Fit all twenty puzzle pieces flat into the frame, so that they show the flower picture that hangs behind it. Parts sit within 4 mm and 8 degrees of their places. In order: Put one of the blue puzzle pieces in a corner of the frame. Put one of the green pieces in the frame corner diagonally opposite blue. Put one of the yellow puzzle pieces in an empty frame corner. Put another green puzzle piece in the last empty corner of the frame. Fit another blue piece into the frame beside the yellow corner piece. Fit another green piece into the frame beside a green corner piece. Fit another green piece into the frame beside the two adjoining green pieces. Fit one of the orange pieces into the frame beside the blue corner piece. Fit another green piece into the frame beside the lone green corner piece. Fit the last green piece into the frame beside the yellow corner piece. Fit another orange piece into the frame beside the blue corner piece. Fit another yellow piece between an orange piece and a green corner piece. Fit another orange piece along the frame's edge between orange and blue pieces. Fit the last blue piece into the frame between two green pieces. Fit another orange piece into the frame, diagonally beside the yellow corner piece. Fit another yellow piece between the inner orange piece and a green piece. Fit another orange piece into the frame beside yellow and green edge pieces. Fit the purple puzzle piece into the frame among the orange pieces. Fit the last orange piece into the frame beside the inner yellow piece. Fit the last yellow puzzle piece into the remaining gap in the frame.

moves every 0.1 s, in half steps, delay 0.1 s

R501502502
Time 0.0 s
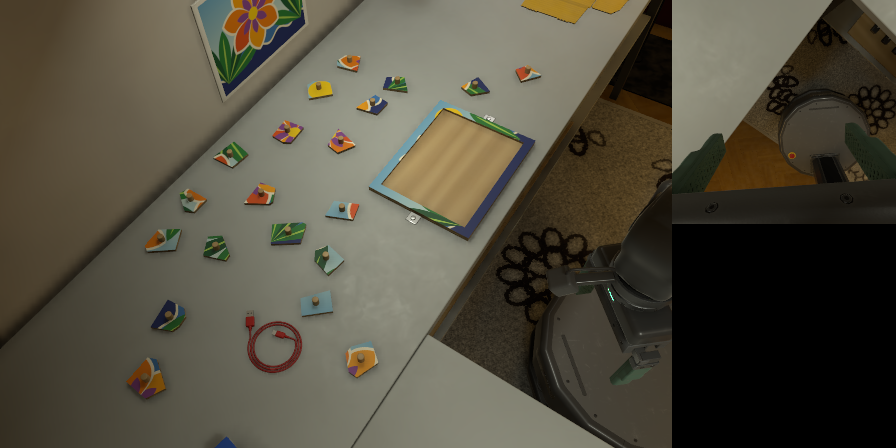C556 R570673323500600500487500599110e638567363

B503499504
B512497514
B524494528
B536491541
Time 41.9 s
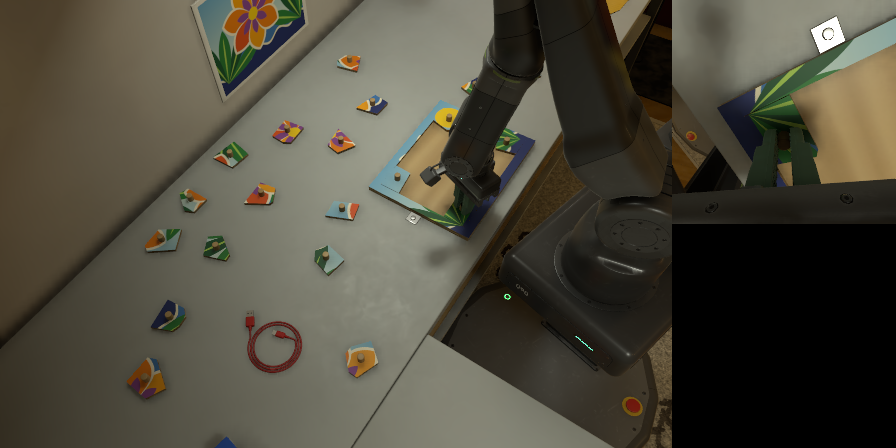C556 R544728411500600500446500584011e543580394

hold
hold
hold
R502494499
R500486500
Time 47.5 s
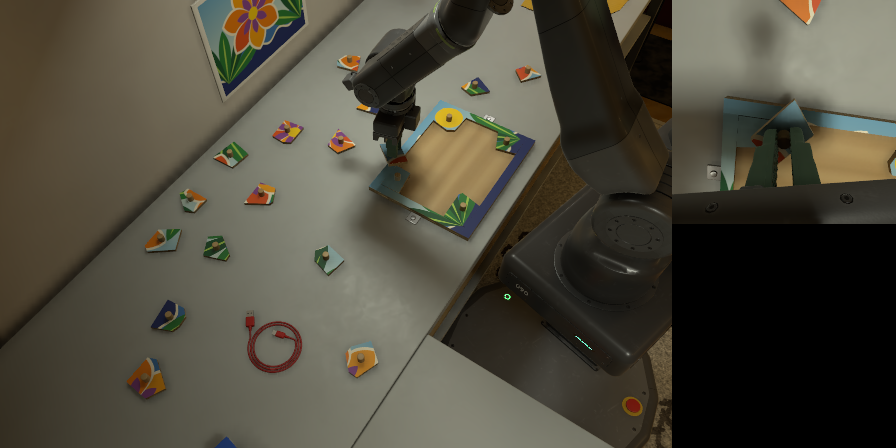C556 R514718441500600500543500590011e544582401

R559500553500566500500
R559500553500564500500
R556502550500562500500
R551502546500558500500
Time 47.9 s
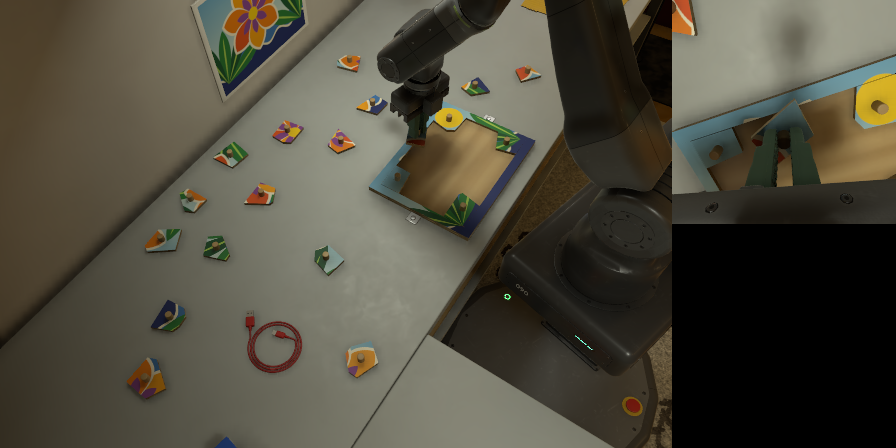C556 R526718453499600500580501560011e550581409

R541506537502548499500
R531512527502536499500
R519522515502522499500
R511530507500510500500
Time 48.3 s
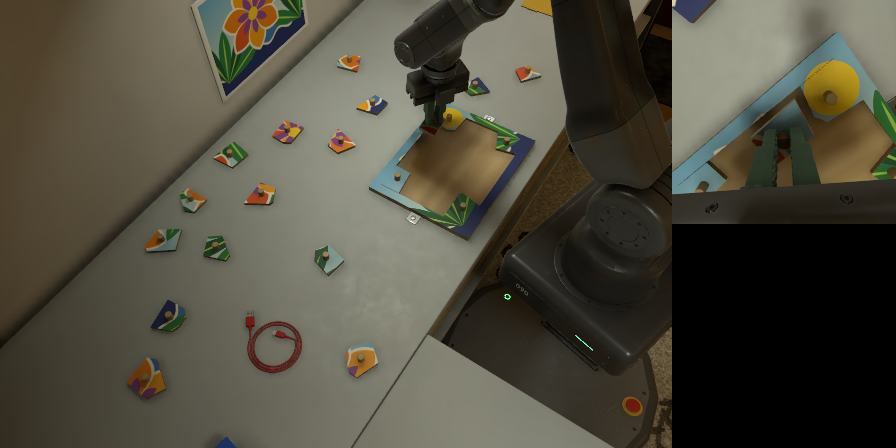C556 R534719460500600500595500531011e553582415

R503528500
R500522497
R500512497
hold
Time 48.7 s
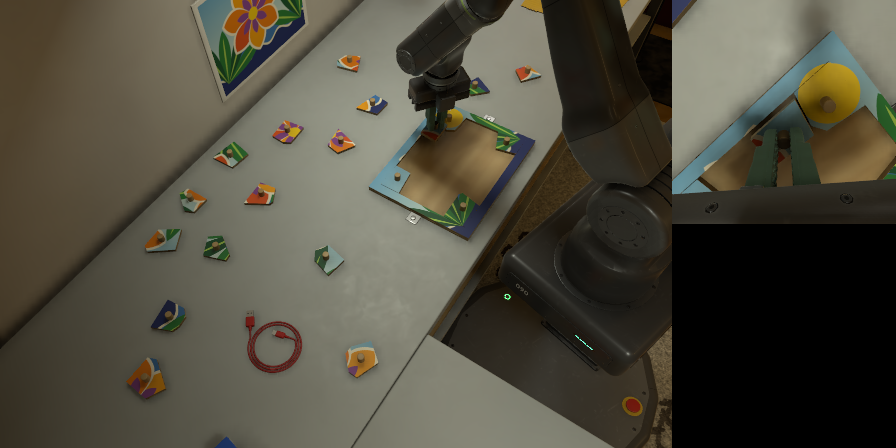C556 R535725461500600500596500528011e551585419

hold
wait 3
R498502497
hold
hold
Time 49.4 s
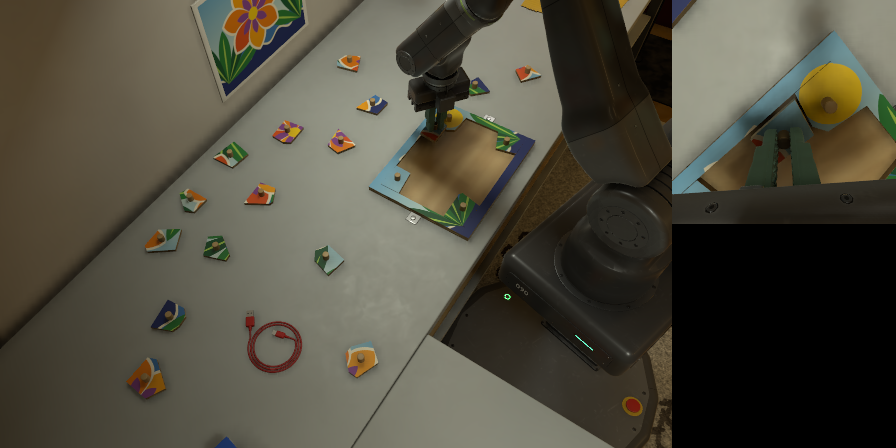C556 R535725461500600500596500528011e551586419

R500502497
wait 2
R502506499
R502510499500502500500
R502512499
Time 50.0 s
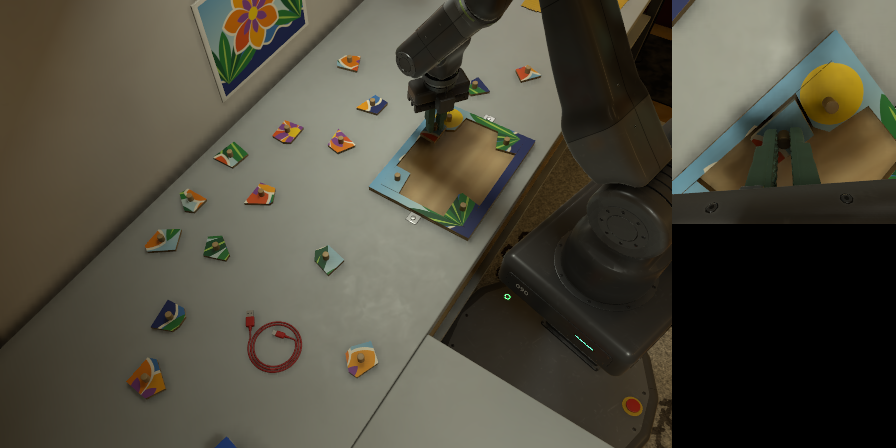C556 R535725461500600500596500528011e551586419

R500512497
R502512499
R501510502
R500508503
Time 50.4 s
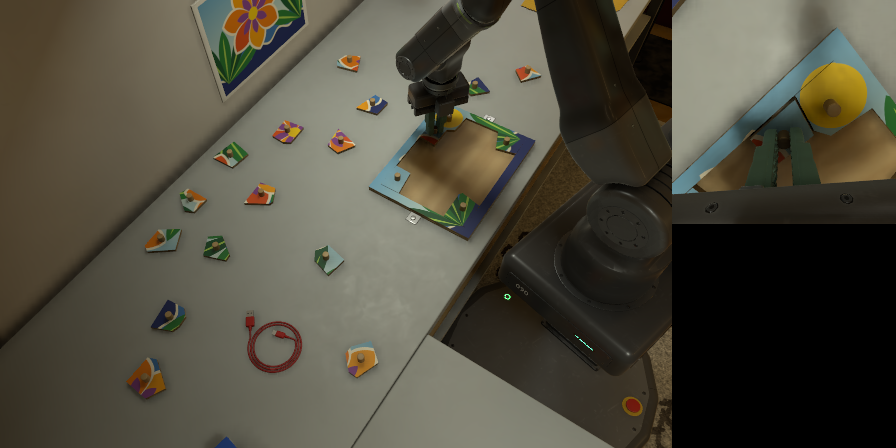C556 R535728461500600500596500528011e550587420

R500506500
hold
R500504497
hold
hold
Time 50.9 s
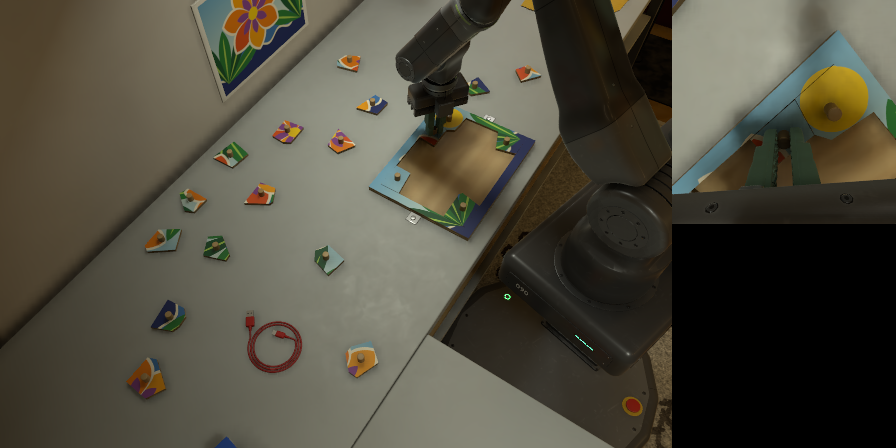C556 R535728461500600500596500528011e549588421

R500504497500500500513
hold
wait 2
R500496500
R502486499
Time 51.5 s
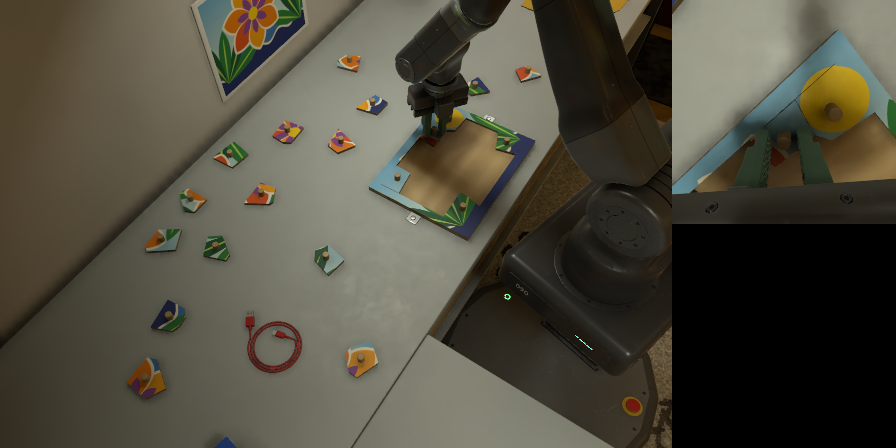C556 R535729461500600500596500528024e549588421

R500476497
R494466492500502500500
R482462483500506500500
R464466470500510500500
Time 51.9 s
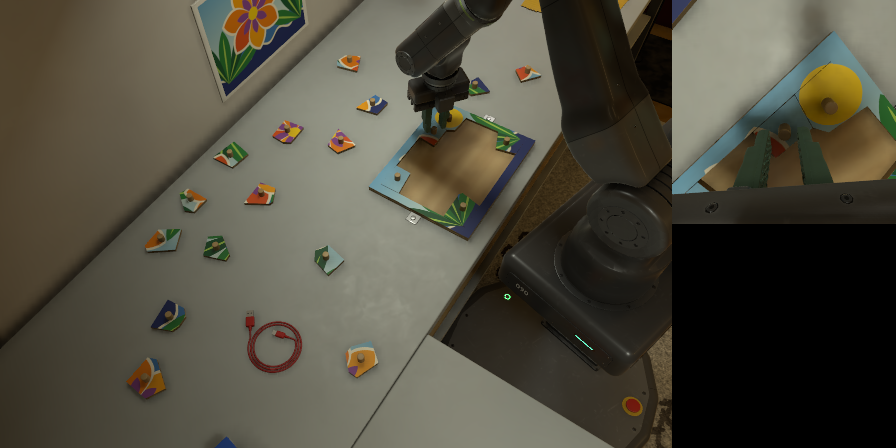C556 R534724461500600500596500527024e551585418

R443476453500518500500
R423490436500524500500
R410500426500528500500
R403502421500532500500
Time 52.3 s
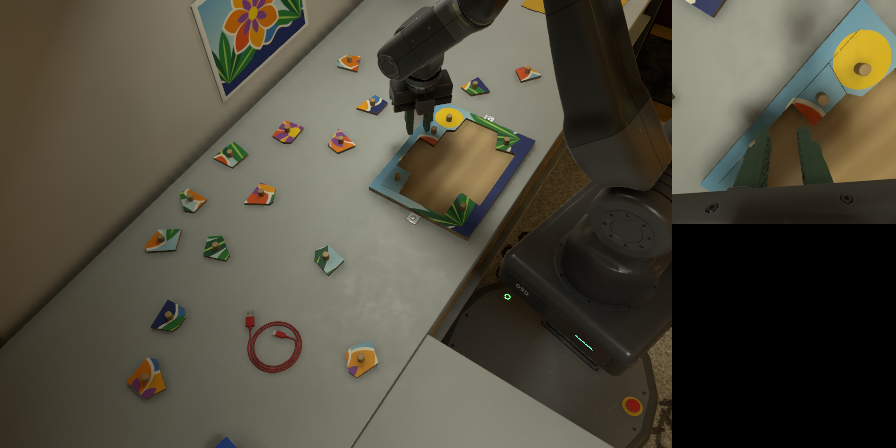C556 R523718452500600500599500515024e548582409

R402502419500532500500
R401502418500532500500
R401502418498532501500
R399500419500532503500
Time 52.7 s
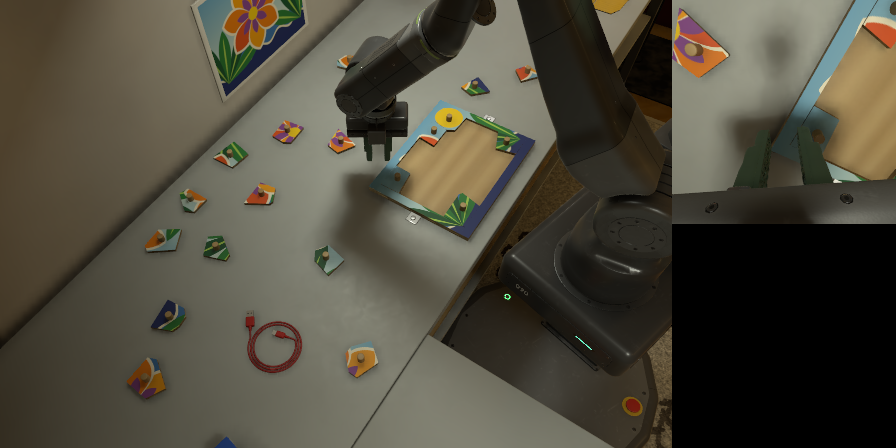C556 R502718435501600501600499491024e538584398

R400502420498532501500
R400502420498532501500
R402502419498532501500
R402500419501534502500
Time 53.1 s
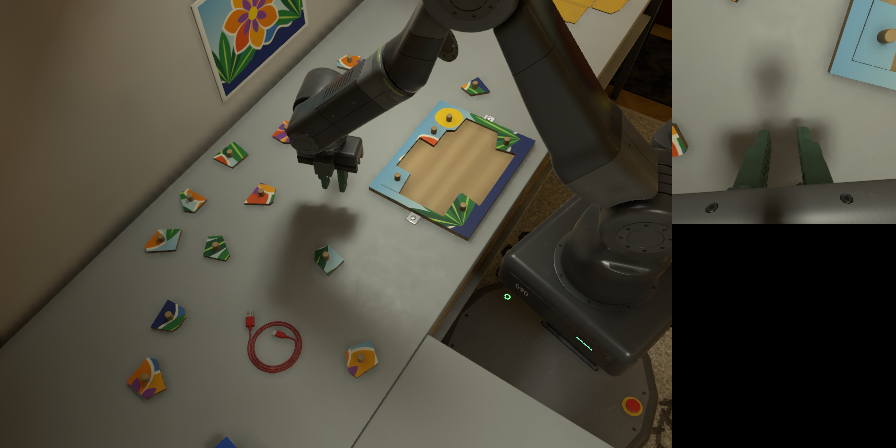C556 R480718418501600500595499468024e529588387

R402502419501534502500
R402502419498532501500
R403500421498532501500
R403500421498532501500
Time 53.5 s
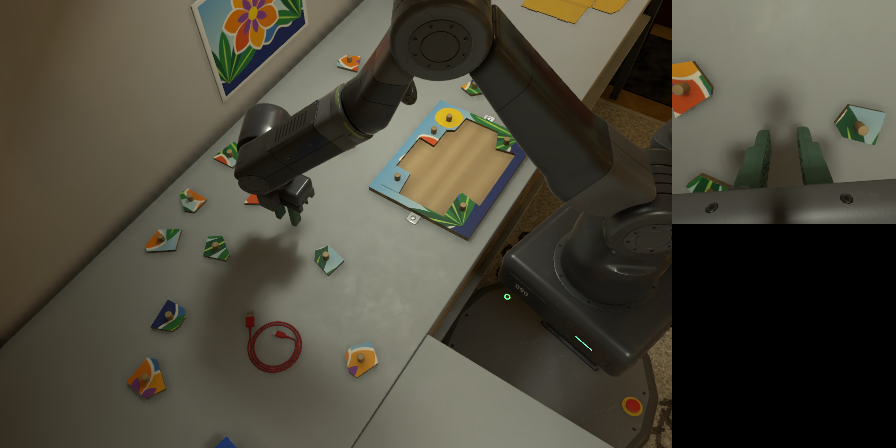C556 R458718400501600500584500446024e519595377

R402502419500532503500
R403502421500532503500
R403500421500532500500
R403500421500532500500
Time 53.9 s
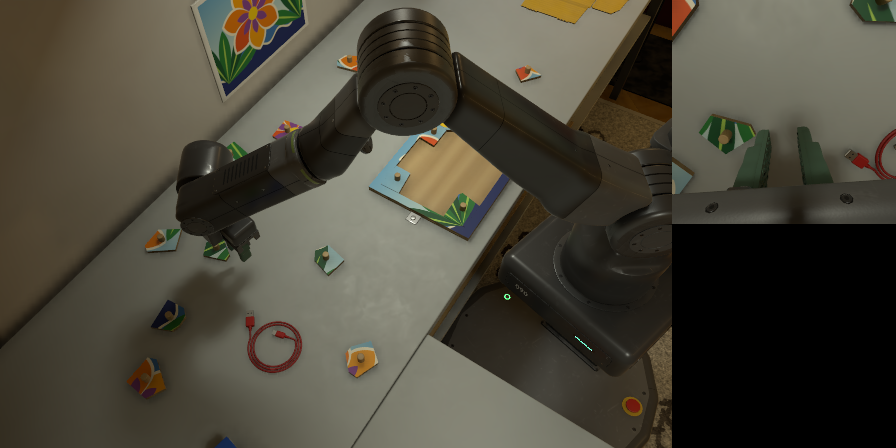C556 R437719383500600500569500428024e510606368

R404502422500530503500
R411504427500530503500
R424508438498526501500
R443516453498518501500
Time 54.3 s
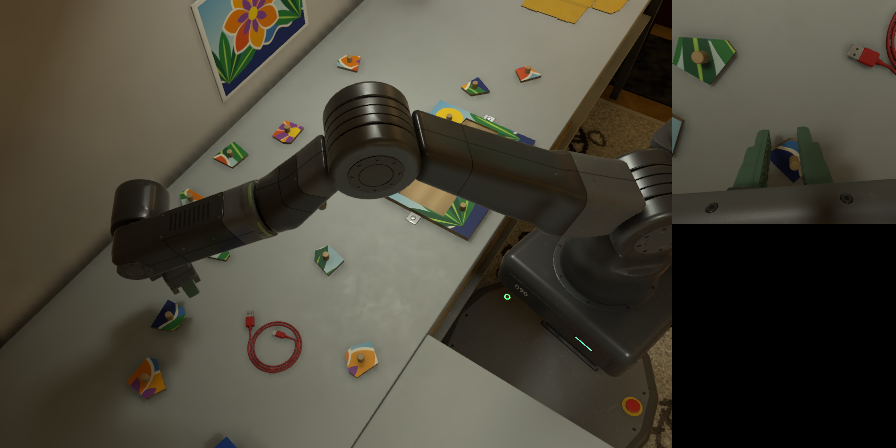C556 R416719367501600501550500414024e500622359

R464520470500512503500
R483518485
R496512495
R500506500
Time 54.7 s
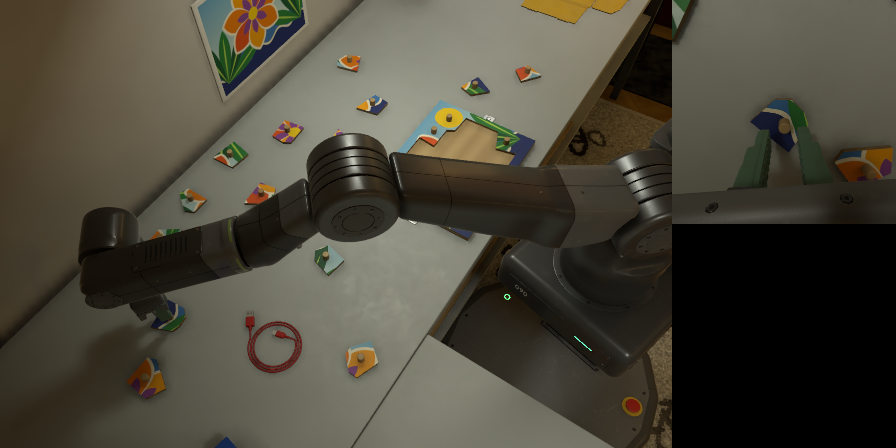C556 R407723359500600500541500409024e495635355

R502502499500500500500
R503500500
hold
hold
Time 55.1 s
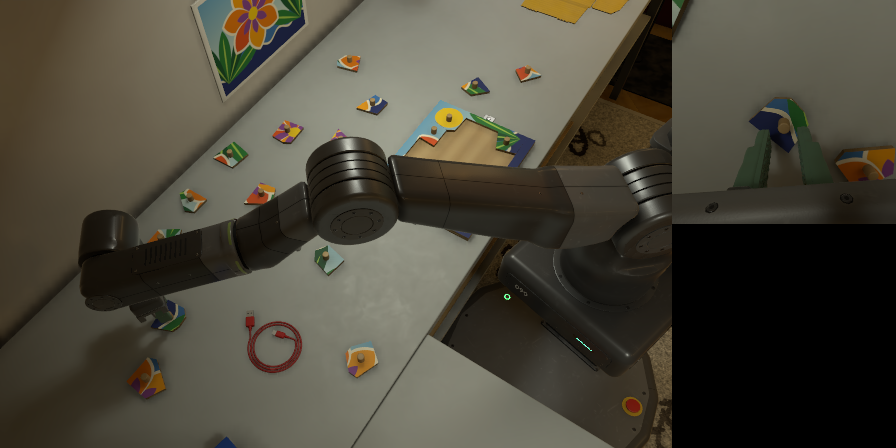C556 R407723359500600500541500409024e495636355

hold
R504500502
hold
hold
hold
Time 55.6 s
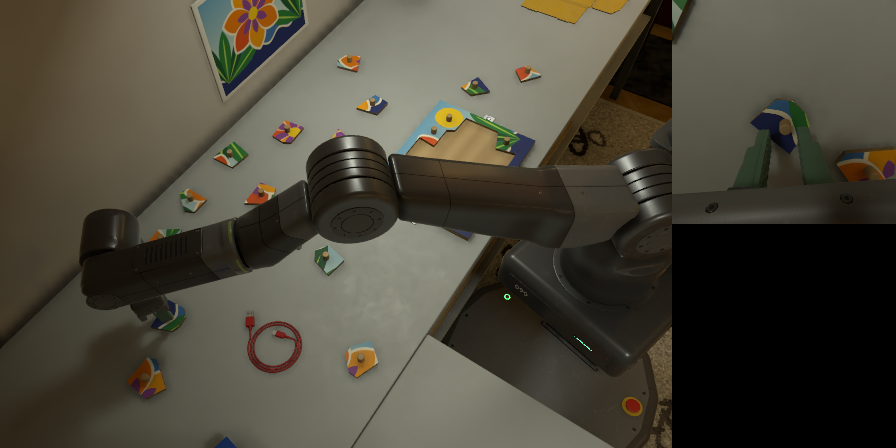C556 R407723360500600500541500409024e495636355

R504508499
R504518499
R504526499
R502528499
R502522499
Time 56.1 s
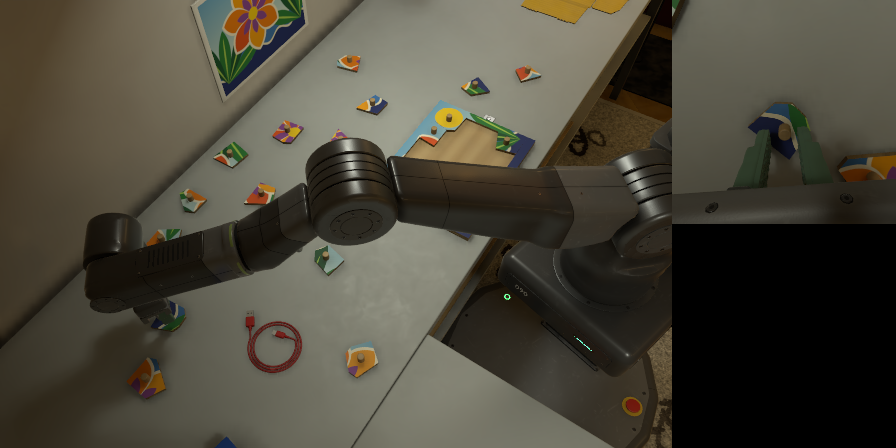C556 R407727360500600500541500409024e495637355

R503512500
R503504500
R503502500
R503502500500500500476
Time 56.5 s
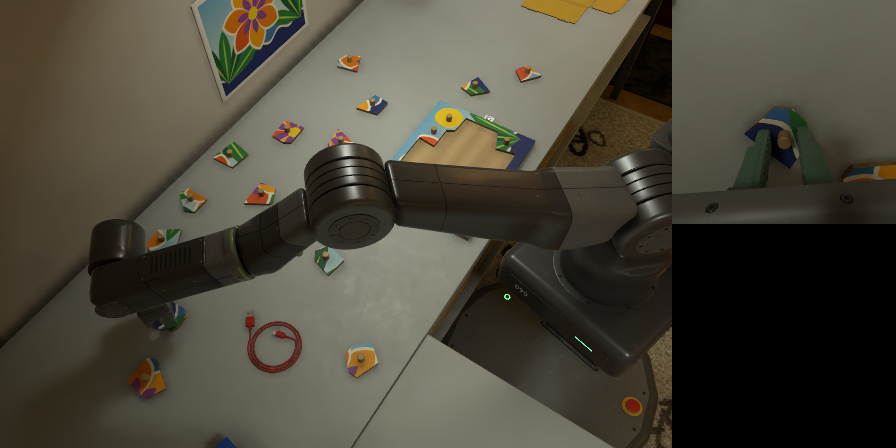C556 R407730360500600500542500409024e494639355

hold
hold
hold
hold
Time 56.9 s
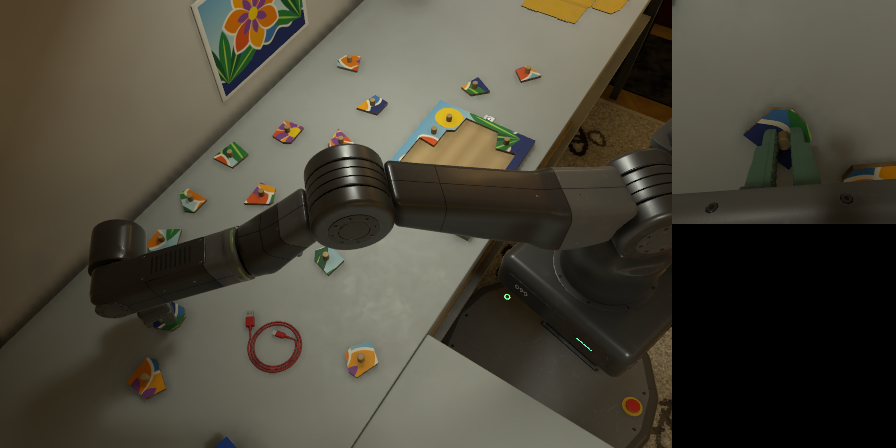C556 R407730360500600500542500409011e494639355

hold
R502486499
R504474499
R508458501498498501500
R515448506500494500500
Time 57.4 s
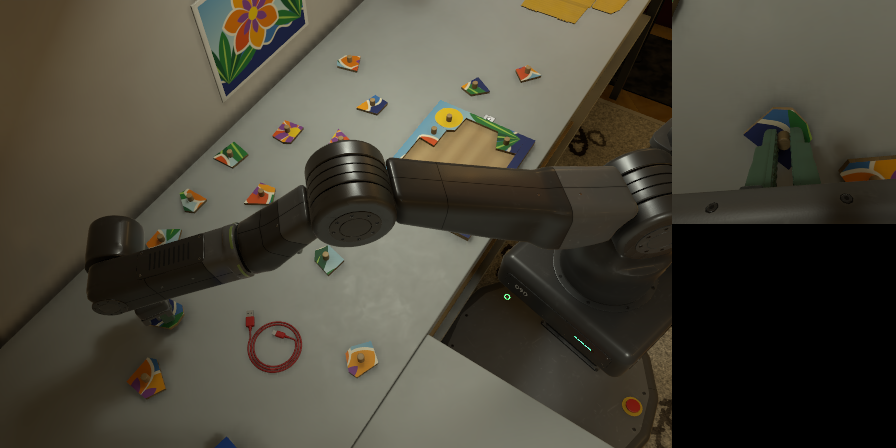C556 R408727360500600500542500409011e494637355

R533446517500484500500
R555456528500472500500
R579472540500460500500
R598488548500450500500
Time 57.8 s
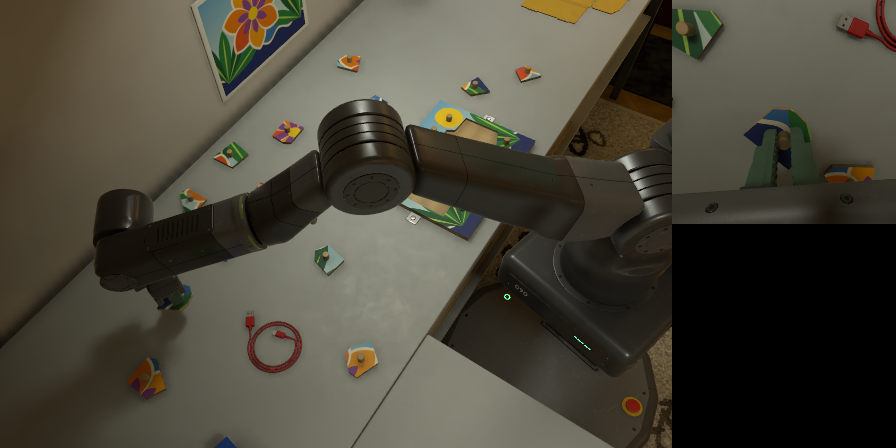C556 R416716364500600500555500417011e500624357

R610496554500444500500
R614500559502440499500
R617502559502440499500
R617502559502440499500
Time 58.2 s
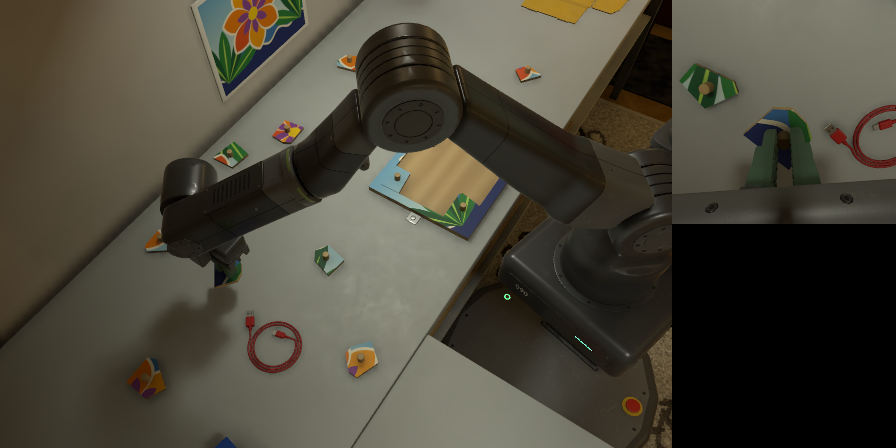C556 R439716376500600500585500447011e511604363

R617500559500440500500
R617500559500440500500
R617500559502440499500
R615502557502440499500
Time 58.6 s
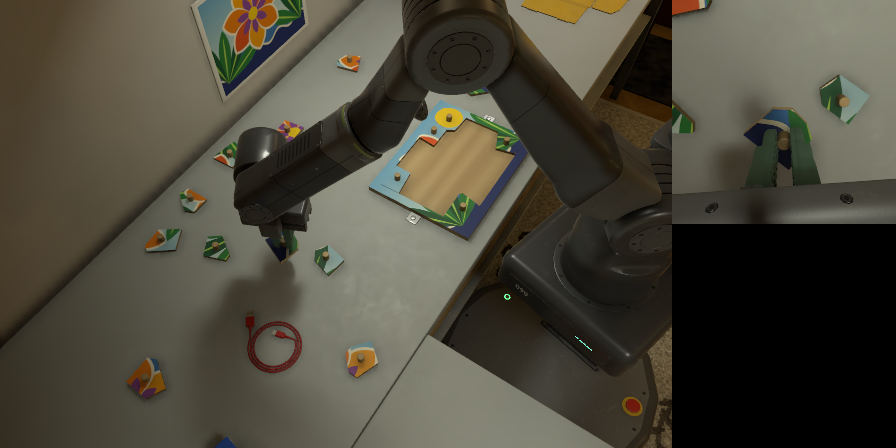C556 R463716389499600500599501488011e523591370

R615502557502440499500
R614502559502440499500
R614500559502440499500
R614500559502438499500
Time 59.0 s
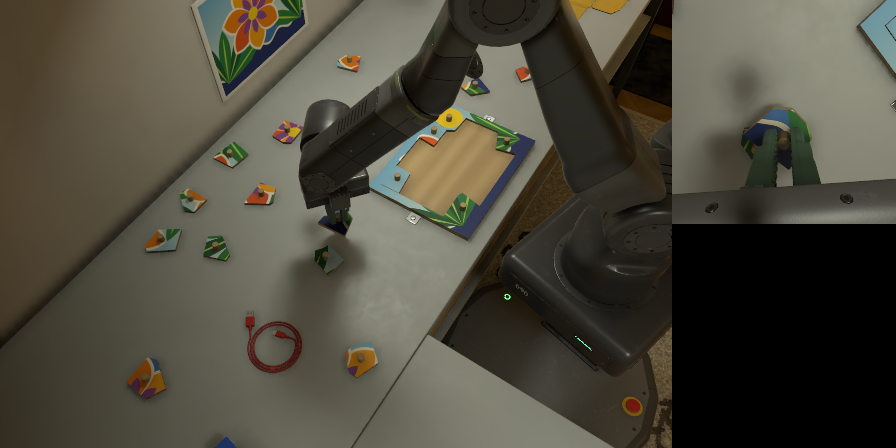C556 R488716401499600500595501532011e534582377

R615502557502438499500
R615502557502440499500
R614502559502440499500
R614502559502440499500
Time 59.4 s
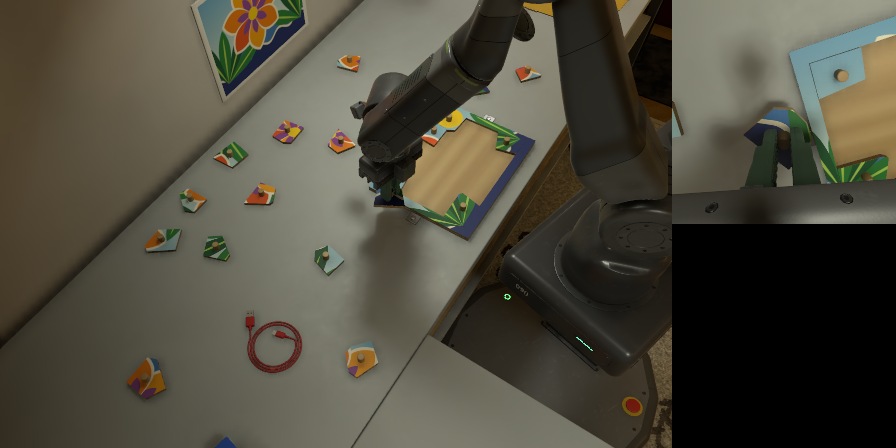C556 R512716414499600500571501570011e544577385

R614502559502440499500
R614502559502440499500
R614502559502438499500
R614502559502440499500
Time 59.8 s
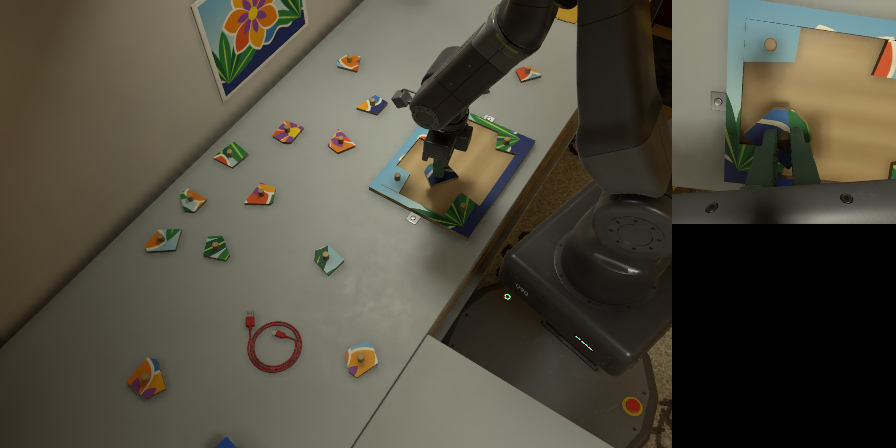C556 R536716426499600500534500594011e555573393

R610500557502442499500
R602502553502446499500
R581512543502456499500
R560522532502466499500
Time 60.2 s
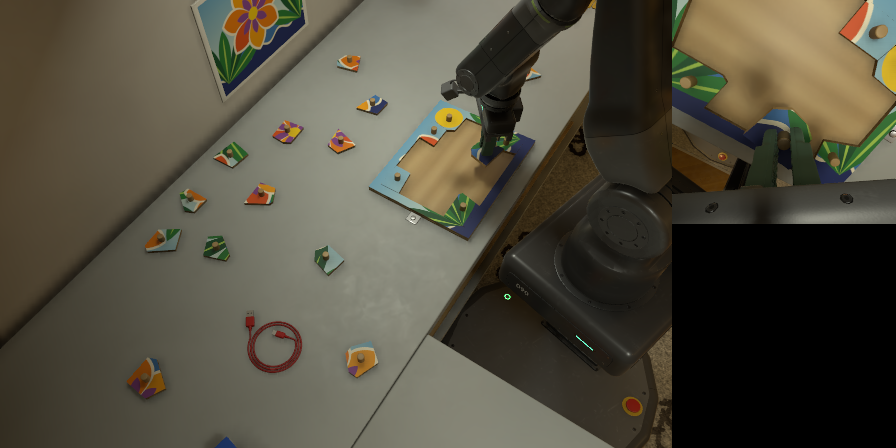C556 R559716438498600500493500600011e566572403

R535532519500480497500
R517538509502490499500
R504536502
R502528499
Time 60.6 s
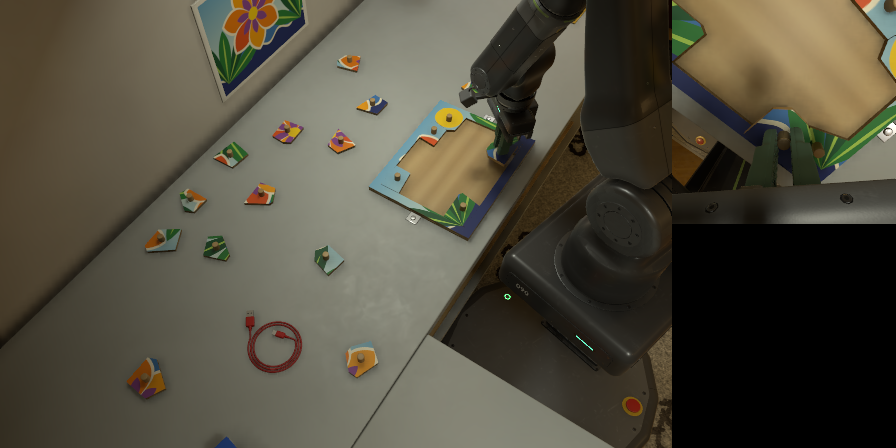C556 R566723441499600500480500598011e566576413

hold
hold
R500502497
hold
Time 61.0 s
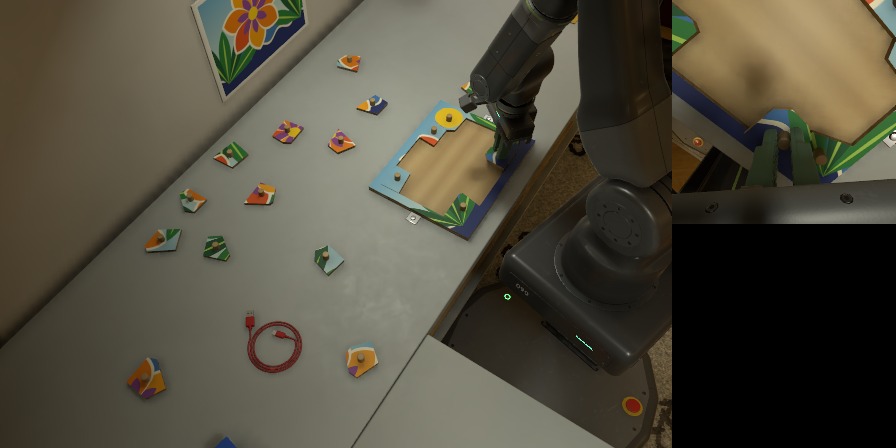C556 R566725441499600500480500598011e564578416

R499504498
R497506500
R497510500
R499512498
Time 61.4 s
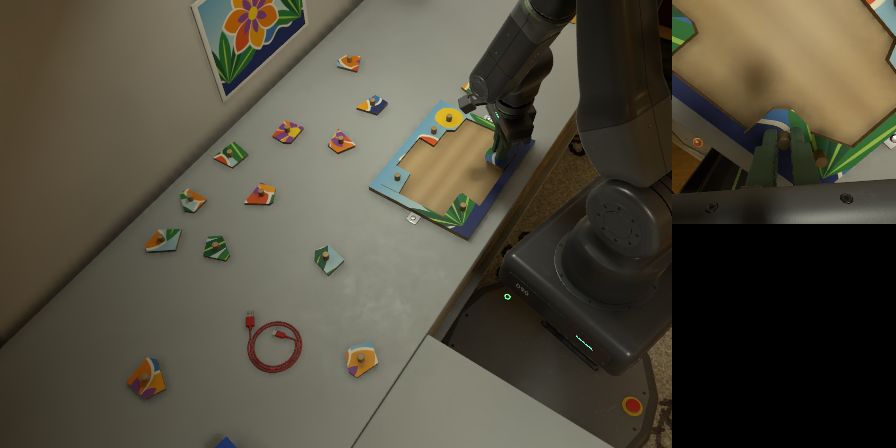C556 R565726442499600500480500598011e564579416

R499514498
R502512499
R504510499
R504508499
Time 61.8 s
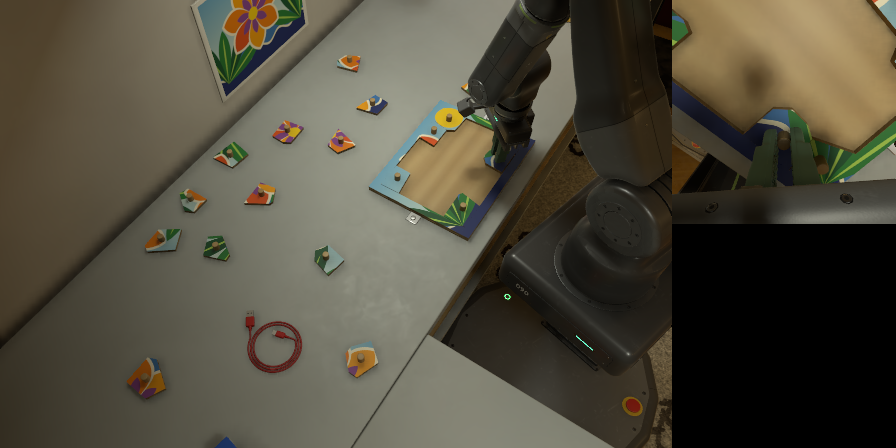C556 R566728442499600500480500598011e562581419

R502506499
hold
hold
R500502497
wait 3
R500502497500500500513
hold
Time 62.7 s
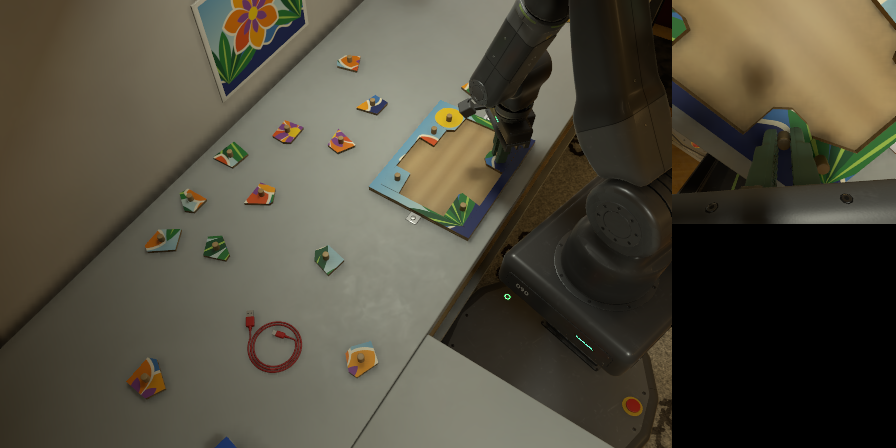C556 R566728442499600500480500598011e562581420

hold
hold
R500498500
R502490499
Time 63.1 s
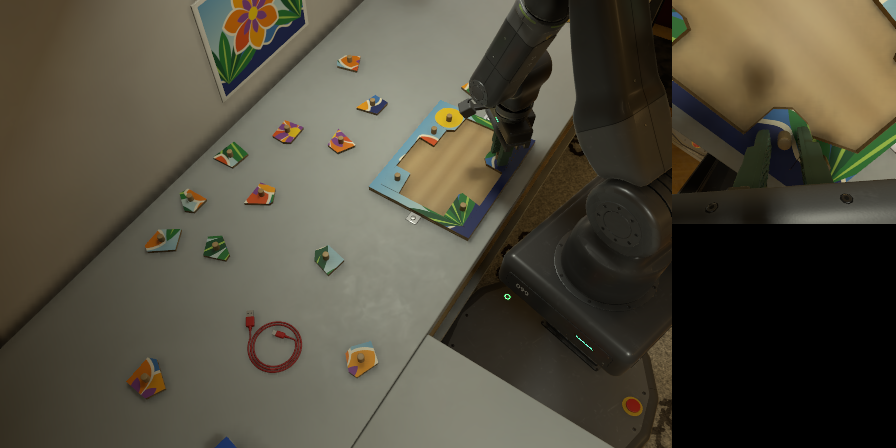C556 R566729442499600500480500598024e562581420

R500480497
R494468495
R478462492
R458466485
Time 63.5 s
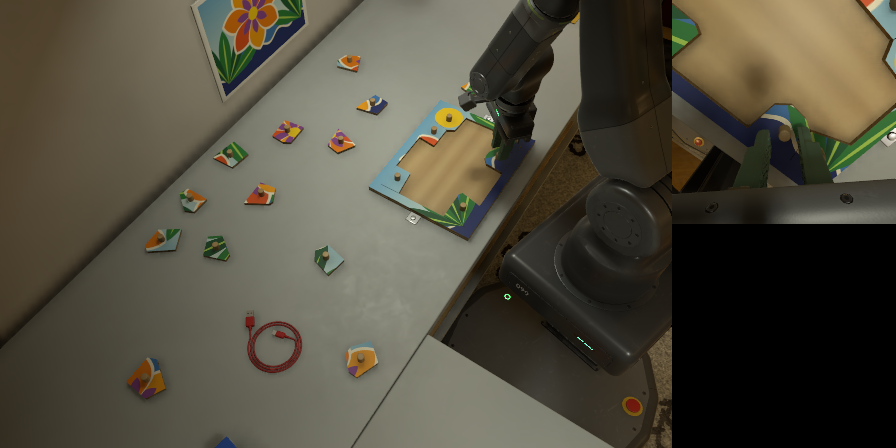C556 R565723441499600500480500598024e565578415

R433478476
R407490468
R389498462
R381502458498502501500
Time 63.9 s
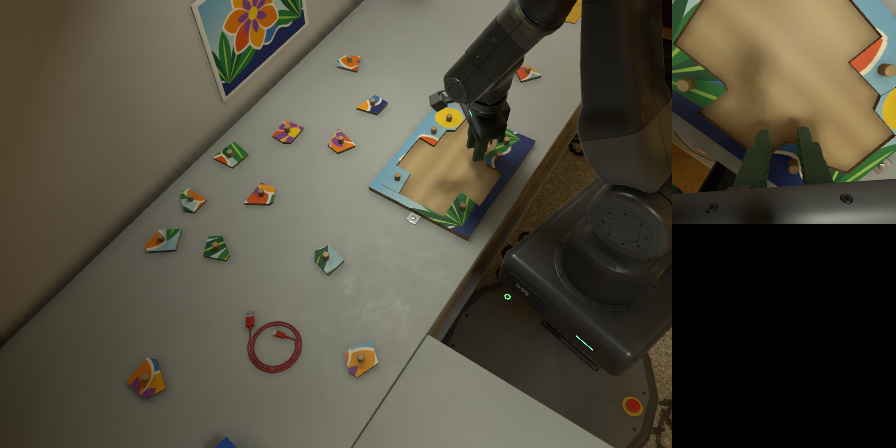C556 R549718436499600500480500598024e561575405

R379502457
R379502457
R379502457500500500500
R379502457
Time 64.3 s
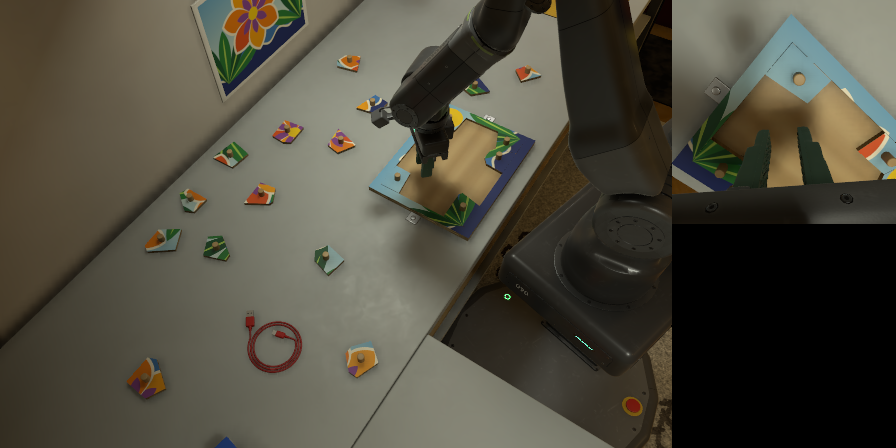C556 R523718428500600500481500598024e549577397

R377502459498502501500
R378502460
R378502460
R380502459
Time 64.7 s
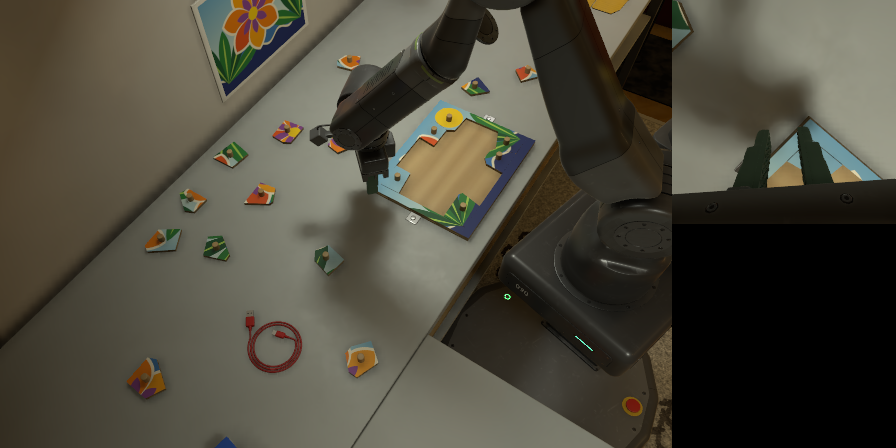C556 R497718419500600500482500598024e538582390

R380502459500502500500
R380502459
R380502459
R381502458
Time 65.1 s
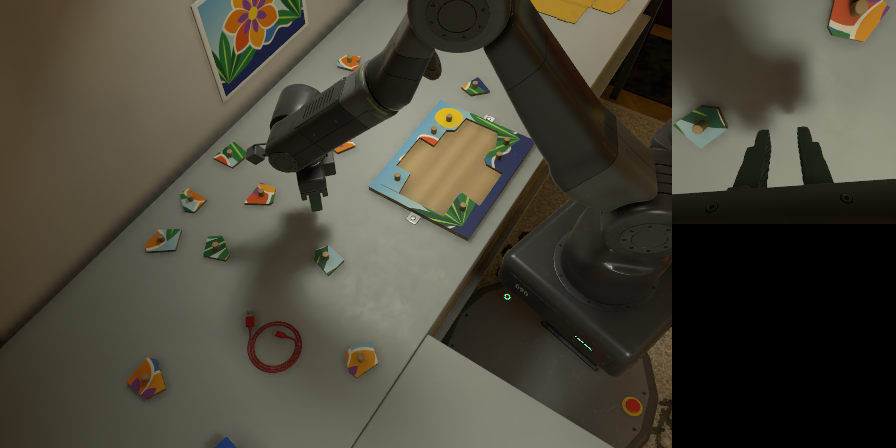C556 R470719410501600500483500598024e526590384

R381500458
R380500459
R384502461
R392504465500502503500
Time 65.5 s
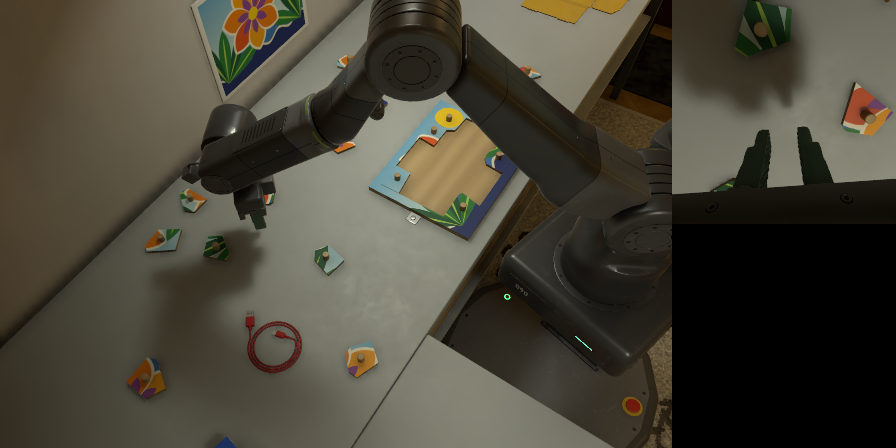C556 R444719402501600500483500598024e514601379

R408508470
R433514479
R458520485500500500500
R481518492
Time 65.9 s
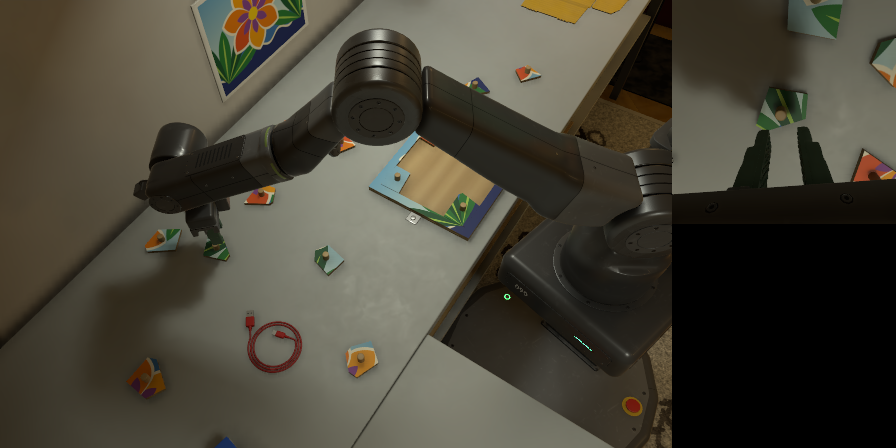C556 R426721396500600500483500599024e504615375

R495514496
hold
hold
hold
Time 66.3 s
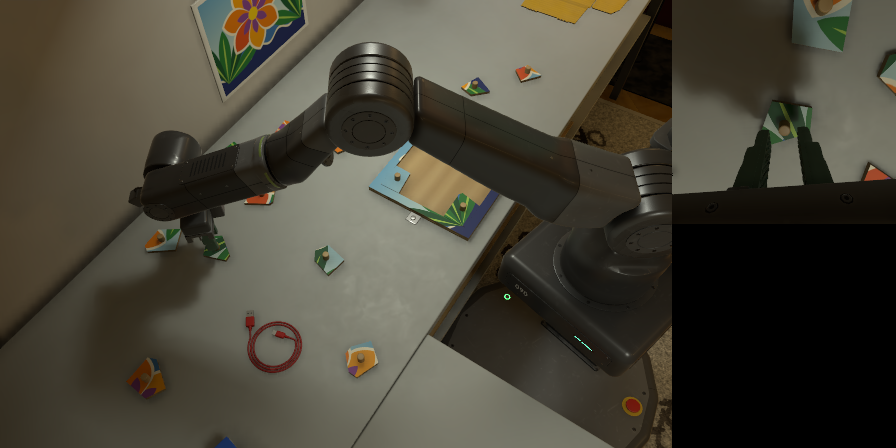C556 R424723395501600500484500599024e502619374

R501510502
R501520502
R503526500
R503524500
R503522500
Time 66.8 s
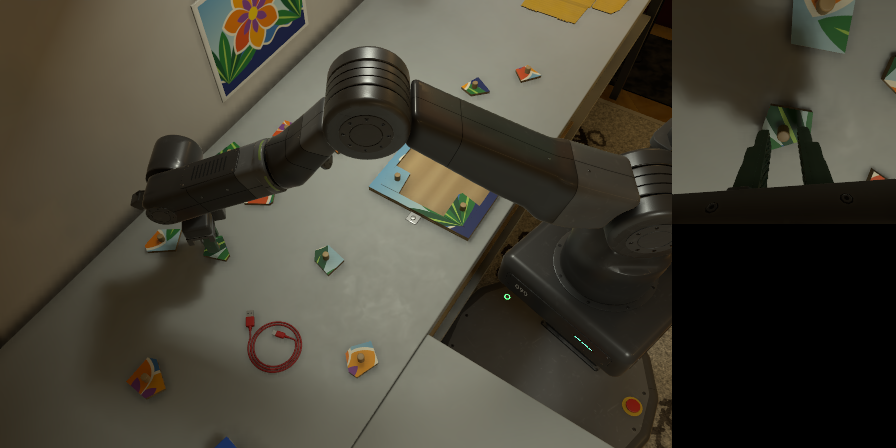C556 R424727395500600500484500599024e501620375

R502516499
hold
hold
R503500500501500502476
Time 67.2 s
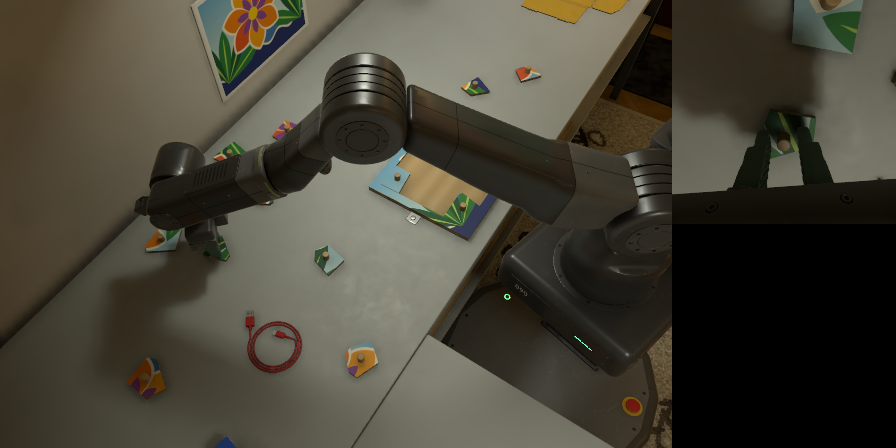C556 R424730395501600500484500599024e500622375

R503500500
hold
hold
hold
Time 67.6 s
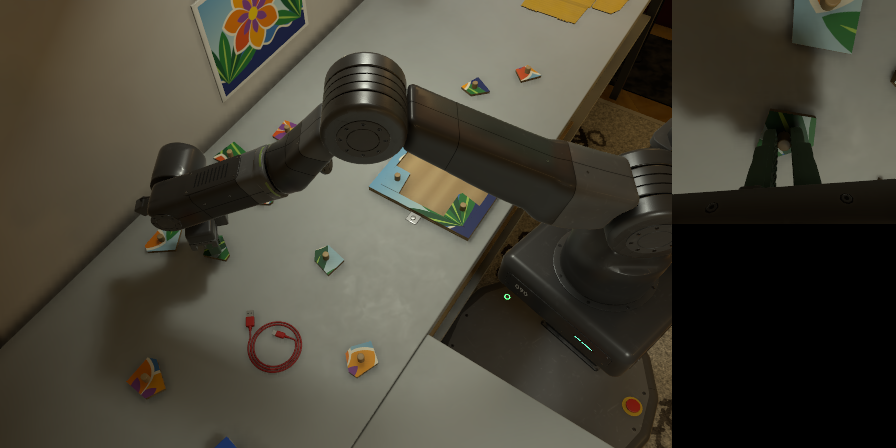C556 R424730395500600500484500599011e500622374

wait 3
R503488500
R503474500
R507458502
R516452505498502501500
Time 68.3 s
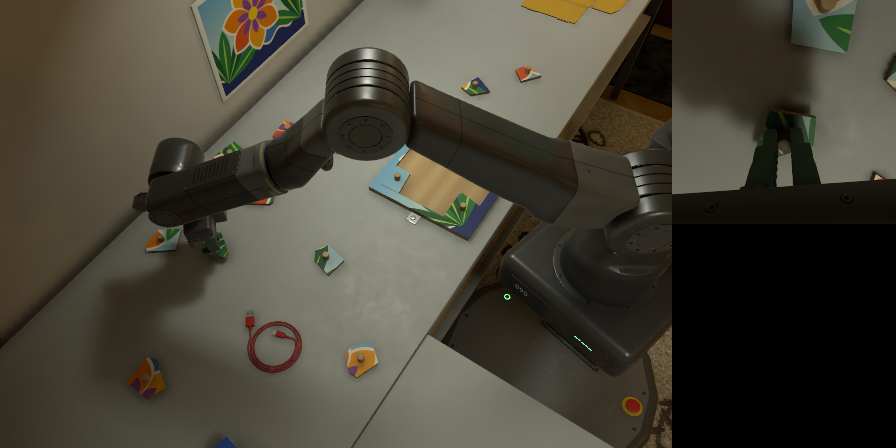C556 R424726395500600500484500599011e501620374

R534450514498506501500
R557458524500508500500
R580474534500510500500
R600490541499514498500
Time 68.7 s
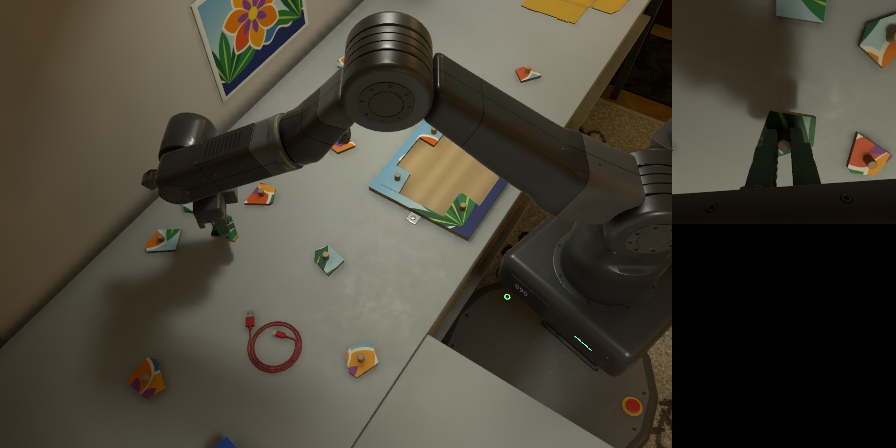C556 R433717399499600500488500599011e507610376

R614498549499516498500
R618500551502516499500
R618500551502516499500
R618502551502516499500
